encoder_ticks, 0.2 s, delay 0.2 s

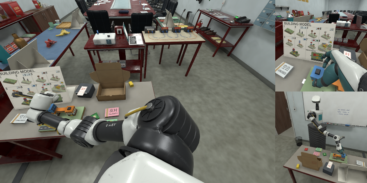R joints 46 -9 44 -36 -49 90, 736 -178 167, 51 29 -81, 49 -87 0, 62, tips 15 1 125, 20 96 126, 5 60 112, -10 41 66, -21 39 59. Torso joints 426. Base. Head -65 48. Camera 27 -72 730, 28 -60 -74, -90 -43 0
2574,1948,2549,1641,1494,3075,62,15,1,125,20,96,126,5,60,112,-10,41,66,-21,39,59,426,0,0,2048,1314,2594

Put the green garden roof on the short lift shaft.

2574,1948,2549,1641,1494,3075,72,15,-13,123,15,106,124,6,44,74,-10,41,66,-21,39,59,426,0,0,2048,1315,2594
